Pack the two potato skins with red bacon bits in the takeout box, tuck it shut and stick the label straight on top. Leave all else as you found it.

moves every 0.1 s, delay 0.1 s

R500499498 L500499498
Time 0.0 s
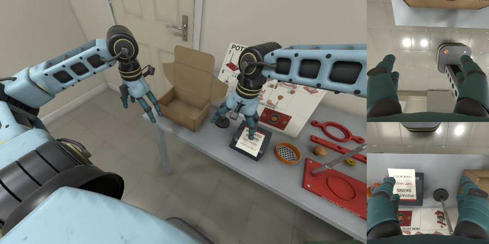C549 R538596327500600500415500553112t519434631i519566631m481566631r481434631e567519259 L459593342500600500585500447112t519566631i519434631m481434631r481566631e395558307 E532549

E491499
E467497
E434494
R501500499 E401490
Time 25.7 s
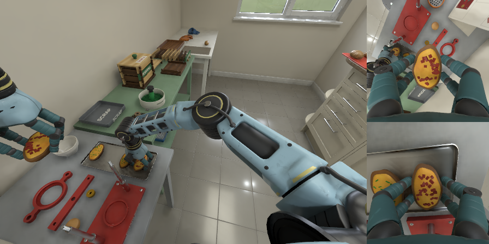C544 R449648334500600500595500469047t519466631i519529632m481530631r481468631e516561315 L415568299490599496408490463041t519528631i519471631m481467631r481530631e383528236 E478544

Rt500504499i500494498m500494499r500506499
R501497499
R501493499
R502484499
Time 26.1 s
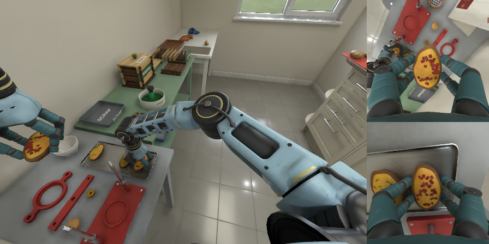C544 R449648334500600500595500469046t519467631i519529631m481529631r481469631e517560315 L415568299490599496408490463041t519528631i519471631m481467631r481530631e383528236 E478544

R502474499
R502460500
R502448500e507470503
R504440499500503500500e509464502
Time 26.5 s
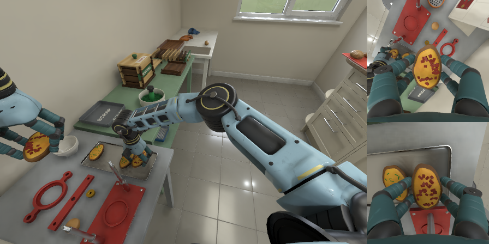C544 R449635334500600500595500469046t519467631i519529631m481529631r481469631e519553317 L415568299490599496408490463041t519528631i519471631m481467631r481530631e383528236 E478544

R508439499500507500500
R515446499500516500500
R522455500501524500500
R528464500501532500500
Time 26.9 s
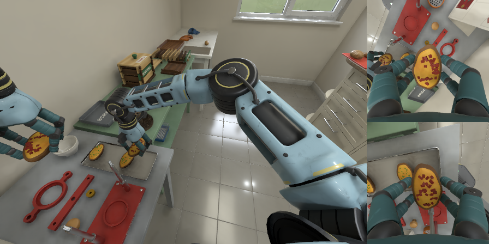C544 R454614334499600502586502450046t519467631i519529631m481529631r481469631e526540318 L415568299490599496408490463041t519528631i519471631m481467631r481530631e383528236 E478544

R532469500501536499500
R533472500501538499500
R533472501502539500500
R533473501502539500500
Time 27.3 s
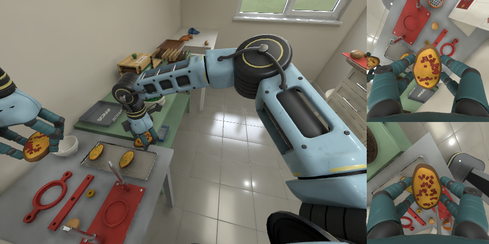C544 R464605335500600504560503420046t519467631i519529631m481529631r481469631e536530318 L415568299490599496408490463041t519528631i519471631m481467631r481530631e383528236 E478544

R533473501502539500500
R533473500501539500500e525477492
R533472500501539500500
R534472501501539499500
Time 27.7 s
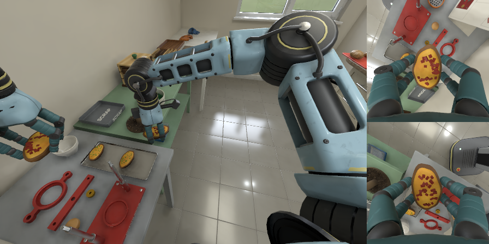C544 R476594335502600506511505401046t519467631i519529631m481529631r481469631e547522315 L415568299490599496408490463041t519528631i519471631m481467631r481530631e383528236 E478544

R534472501501539499500
R533473501502539499500
R533473501502539499500
R533473500502539500500
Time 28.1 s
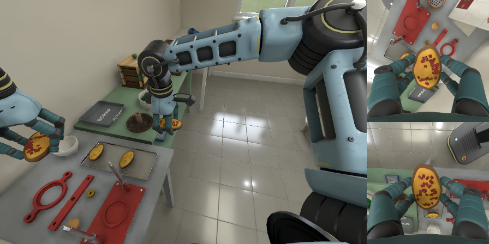C544 R486586336505600506470507405046t519467631i519529631m481529631r481469631e556516311 L415568299490599496408490463041t519528631i519471631m481467631r481530631e383528236 E478544

R533472500502539500500
R533472500501539500500e524494490
R532472501501539500500e523496491
R531474501501537499500e522501493
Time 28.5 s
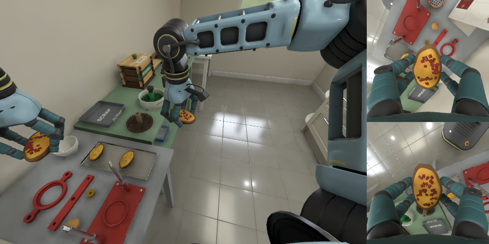C544 R499575336507600505426509434046t519467631i519529631m481529631r481469631e565513306 L415568299490599496408490463041t519528631i519471631m481467631r481530631e383528236 E478544

R529476501502535499500e520503495
R524481500501528499500
R517486500501520500500
R510492499500511500500
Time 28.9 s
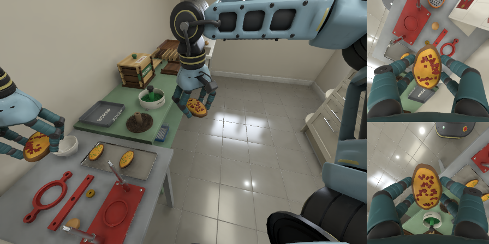C544 R506569337509600504409510459046t519467631i519529631m481529631r481469631e572513304 L415568299490599496408490463041t519528631i519471631m481467631r481530631e383528236 E478544

hold
R501498499
hold
hold
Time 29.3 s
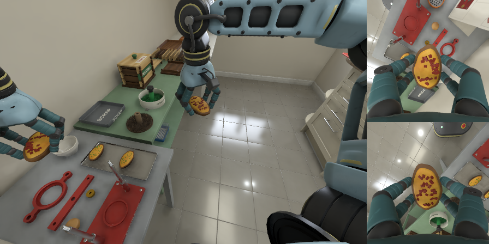C544 R507568337509600504408510463046t519467631i519529631m481529631r481469631e573513304 L415568299490599496408490463041t519528631i519471631m481467631r481530631e383528236 E478544

hold
hold
L500499498
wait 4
B497503505
B491508513
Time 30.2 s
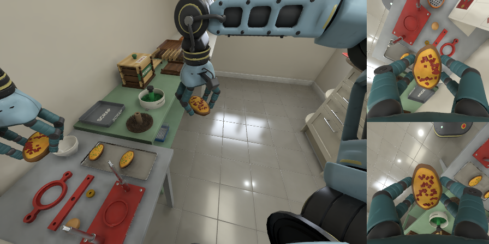C544 R507568337509600504408510463046t519467631i519529631m481529631r481469631e572513304 L414568299490599496408490463041t519528631i519471631m481467631r481530631e382528235 E478544

B484513523
R498497494501500499500 B477519533
B470524542
B465528549
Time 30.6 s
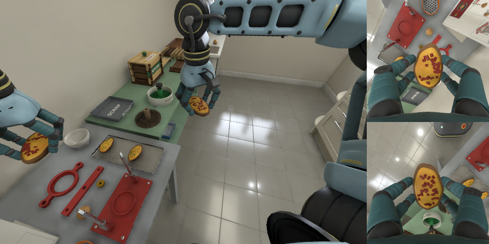C544 R507568336509599504408510463046t519467631i519529631m481529631r481469631e570513301 L414568298490599496408489463041t519528631i519471631m481467631r481530631e381528230 E478544

B460531556
B455535562
B451538568
B448540573
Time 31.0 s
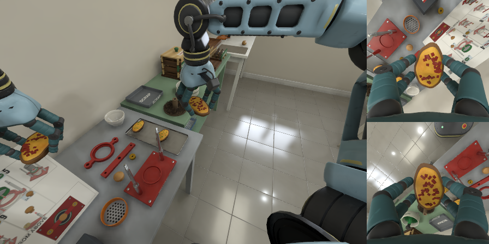C544 R507568336510599504408511463046t519467631i519529631m481529631r481469631e569513301 L415568299490599496408489463041t519528631i519471631m481467631r481530631e381528228 E478544

B446541576
R500499498 B444542577
B444542578
B444542578
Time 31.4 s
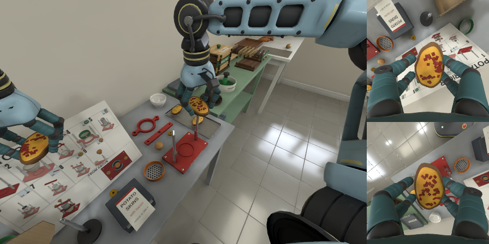C544 R507568336510599504408511463046t519467631i519529631m481529631r481469631e573513304 L415568299490599496408490463041t519528631i519471631m481467631r481530631e383528235 E478544

B445541576
B447540573
B450538569
B454535564
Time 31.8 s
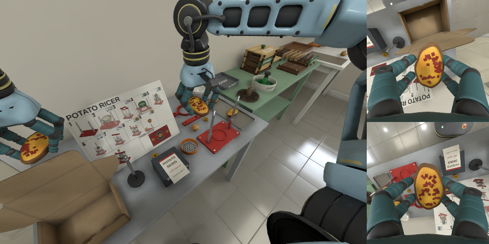C544 R507568337510599504408511463046t519467631i519529631m481529631r481469631e570513303 L415568299491599496408490463041t519528631i519471631m481467631r481530631e382528230 E478544

B459532558
R503500501500500501500 B465528551
B470524543
B476519534
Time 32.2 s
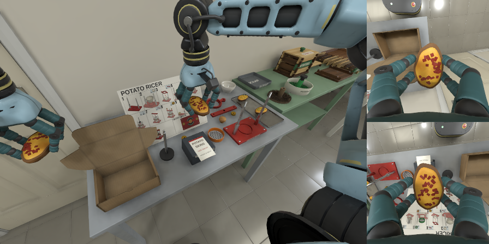C544 R507568337510599504408511463046t519467631i519529631m481529631r481469631e573513305 L415568300490599497408490463041t519528631i519471631m481467631r481530631e384528237 E478544

B483514525
R503500500 B490509516
B496504507
hold
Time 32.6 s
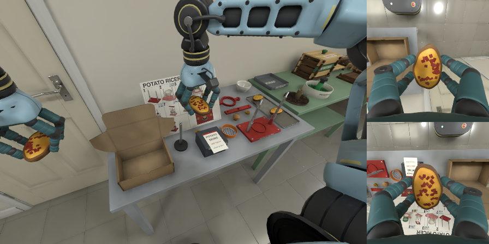C544 R507568337510599504408511463046t519467631i519529631m481529631r481469631e573513305 L415568300490599497408490463041t519528631i519471631m481467631r481530631e383528237 E478544

hold
hold
hold
hold
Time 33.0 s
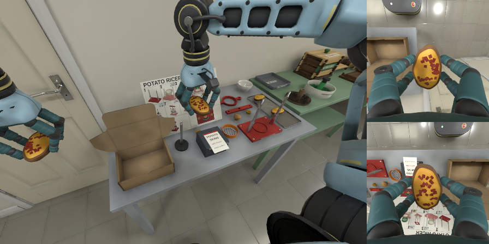C544 R507568337509599504408510463046t519467631i519529631m481529631r481469631e572513303 L414568299490599496408489463041t519528631i519471631m481467631r481529631e383528235 E478544

hold
hold
hold
L506505503
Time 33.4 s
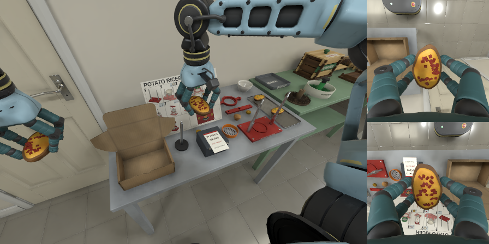C544 R507568337509599504408510463046t519467631i519529631m481529631r481469631e573513304 L414568299490599496408490463041t519528631i519471631m481467631r481529631e383528236 E478544

L511512507
L520524515
L528534523
L534542530
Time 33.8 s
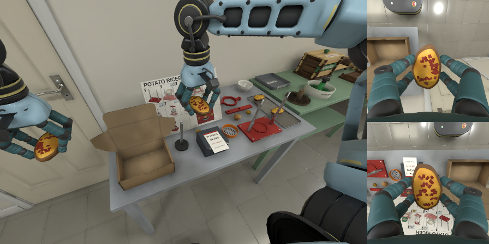C544 R507568337510599504408510463046t519467631i519529631m481529631r481469631e573513304 L419574303490599496408489463041t519528631i519471631m481467631r481529631e385529242 E478544

L537547533
L538548534
L538549533
L537550531
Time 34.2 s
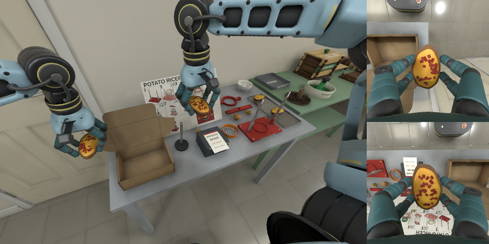C544 R507568337510599504408510463046t519467631i519529631m481529631r481469631e572513304 L431590315490599495408489463041t519528631i519471631m481467631r481529631e394534257 E478544

L534552529
L528557524
L521561518
L515563512
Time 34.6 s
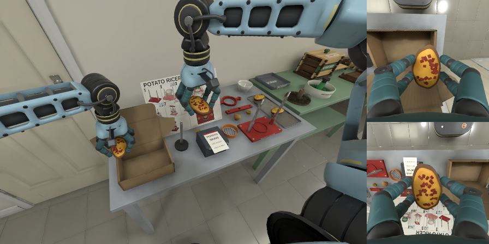C544 R507568337509599504408510463046t519467631i519529631m481529631r481469631e572513303 L443612326490599495408489463041t519528631i519471631m481467631r481529631e404543268 E478544

L510563508
L506559505
L503553503
L501546501
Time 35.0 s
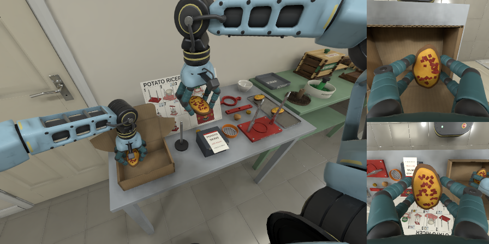C544 R507568336509599504408510463046t519467631i519529631m481529631r481469631e572513303 L446632328490599495408489463041t519528631i519471631m481467631r481529631e409555272 E478544

L501539499
L500530498
L500522498
L499514499
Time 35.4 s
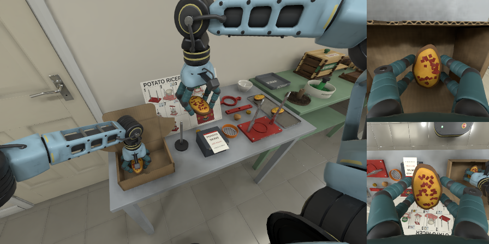C544 R507568336509599504408510463046t519467631i519529631m481529631r481469631e572513303 L447646329490599496408489463041t519528631i519471631m481467631r481529631e411561273 E478544

L499509499
hold
hold
hold
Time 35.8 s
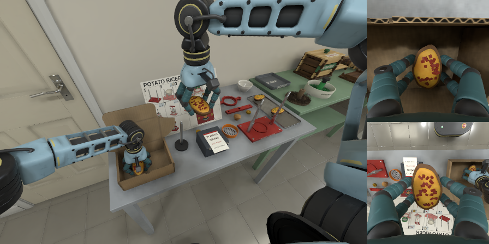C544 R507568337509599504408510463046t519467631i519529631m481529631r481469631e572513304 L447648329490599496408489463041t519528631i519472631m481467631r481529631e412563273 E478544

Lt500498499i500506499m500505499r500495499
L500498499t500502500i500501500m500502500r500499500e502497501
L500496499t500506500i500495500m500498500r500504500
L500492499t500507500i500493500m500497500r500506500
R497502498 L500482498i500493500m500497500r500505500
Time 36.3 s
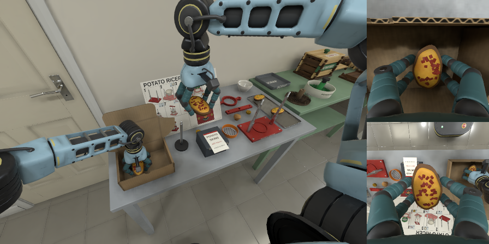C544 R507568337509599504408510463046t519467631i519529631m481529631r481469631e572513304 L447647329490599496408489463049t519533631i519468631m481466631r481533631e412561273 E478544

R492506498 L499472498500501500500
R481517498 L498459498500502500500i500498500m500499500
R469528498 L496450498500505499500
R458539498 L492449497500513499500
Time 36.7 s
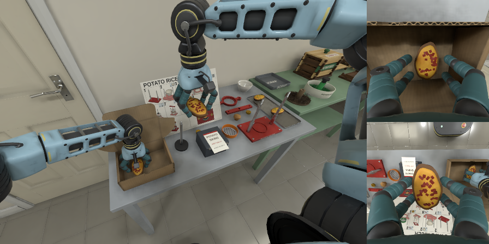C544 R502574337510599504408510463046t519467631i519529631m481529631r481469631e567513306 L446635329490599497407490465056t519536631i519464631m481464631r481536631e408554272 E478544

R451546498 L487455496500521498500
R448550498 L483463495500529497500
R448551498 L480469494500534497500
R449552497 L479472493501537497500
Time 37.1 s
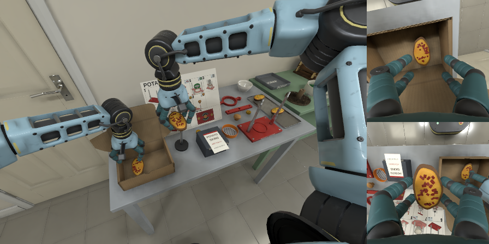C544 R484591336510599503408511463046t519467631i519529631m481529631r481469631e550518312 L441621327493600500400493496056t519536631i519464631m481464631r481536631e401548267 E478544

R453553497501501501500 L479473493501538497500
R460557498 L479473493501538497500
R469561499 L479474494500538497500
R477565499 L479474494500538497500
